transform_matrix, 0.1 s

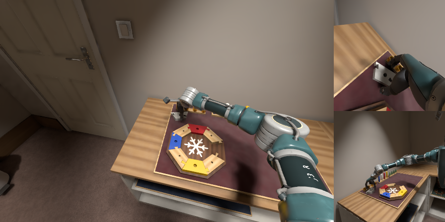R 690 -50 57, -1 -1 -100, 99 10 -1, 74, tips 15 2 124, 23 91 126, 7 91 125, -10 40 66, -21 39 59. Base. Camera 137 1 607, 72 4 -70, 5 -100 0
matrix: -0.103 0.995 -0.012 0.690 0.995 0.103 -0.009 -0.050 -0.008 -0.013 -1.000 0.057; gripper: 0.074; thumb: 0.015 0.002 0.124; index: 0.023 0.091 0.126; middle: 0.007 0.091 0.125; ring: -0.010 0.040 0.066; little: -0.021 0.039 0.059
base: 0.000 0.000 0.000

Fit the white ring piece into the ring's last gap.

matrix: -0.094 0.996 -0.010 0.691 0.996 0.094 -0.006 -0.049 -0.005 -0.011 -1.000 0.056; middle: 0.007 0.092 0.125
